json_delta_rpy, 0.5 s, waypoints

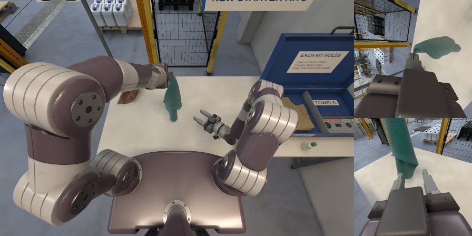R 403 -128 1036, 69 67 -26, 71 -71 7, 50. L 485 46 1269, 70 -19 -68, -70 0 -72, 3. Base. Head 0 62. Camera 5 -1 1755, 47 0 -88, 0 -100 0

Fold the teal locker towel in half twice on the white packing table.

{"right": {"position": {"x": -2.9, "y": 4.2, "z": 0.6}, "rotation": {"roll": 5.0, "pitch": 0.7, "yaw": 0.1}}, "left": {"position": {"x": 6.8, "y": -2.4, "z": 24.4}, "rotation": {"roll": -5.6, "pitch": -4.0, "yaw": 3.4}, "grip": 0.00}, "base": {"forward": -0.1, "left": 0.1, "turn_left": 0.0}}
